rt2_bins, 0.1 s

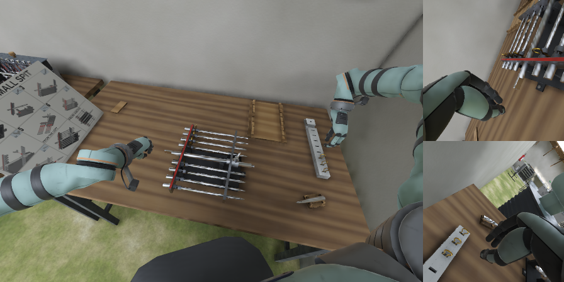R 371 -538 139, -1 1 -100, -88 48 1, 14, tips 12 26 105, 18 53 105, 3 53 105. L 476 98 141, 36 5 -93, -70 67 -23, 3, tips 13 -32 105, 18 -47 105, 3 -47 105. Base. Camera 110 -22 613, 60 -17 -78, -25 -97 2

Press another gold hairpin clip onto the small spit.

0 127 122 117 128 127 132 210 128 128 128 128 128 128 128 128 128 128 128 128 128 128 128 245 128 128 128 128 128 128 128 128 128 128 128 128
